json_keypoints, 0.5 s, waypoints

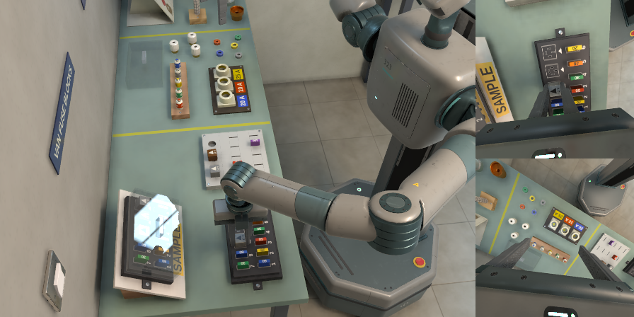R 437 -540 299, 0 0 -100, 0 100 0, 128. L 673 102 45, 1 0 -100, -94 35 0, 27. Camera 968 679 1174, -29 -57 -77, -89 46 -1
{"right": {"points": [437.2, -540.6, 419.3, 437.0, -614.3, 299.2, 436.8, -466.3, 299.5]}, "left": {"points": [672.7, 102.2, 165.4, 651.4, 110.5, 45.3, 695.1, 94.1, 45.5]}}

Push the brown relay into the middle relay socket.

{"right": {"points": [436.8, -540.4, 419.3, 436.7, -614.2, 299.2, 436.6, -466.2, 299.4]}, "left": {"points": [672.4, 102.1, 170.4, 643.9, 113.1, 50.3, 701.6, 91.5, 50.5]}}
